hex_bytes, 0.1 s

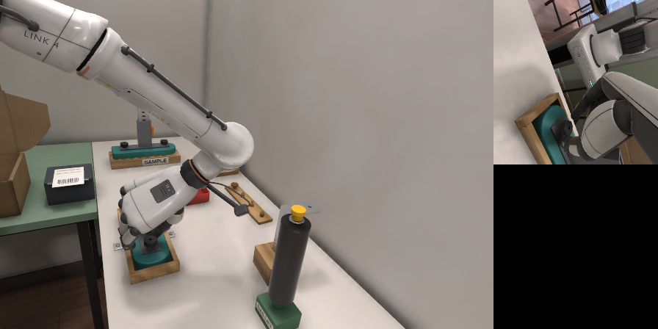R -191 430 511, -36 86 37, -71 0 -70, 17, tips 20 33 177, 22 91 179, 8 51 108, -14 60 80, -30 59 73. Base. Camera 494, 4 40 91, 99 -10 0

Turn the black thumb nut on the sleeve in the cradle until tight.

88F7E57A9800800800E2E8008008008008008007FE7F0814800800800800800800800800800
